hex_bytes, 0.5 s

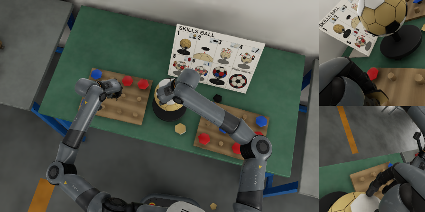R 45 1286 478, 16 95 26, -94 23 -26, 20, tips 16 22 123, 26 72 125, 6 45 63, -14 43 56. L -208 1406 538, -1 100 1, -84 -1 -54, 0, tips 17 -39 123, 24 -53 125, 6 -56 125, -14 -42 56. Base. Camera 2334, 0 95 33, 100 0 0

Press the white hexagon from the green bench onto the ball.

82C7F98598397C7822F1680080080080080080080080080E800800800800800800800800800FF0800800800800800800800800800800800800800800800
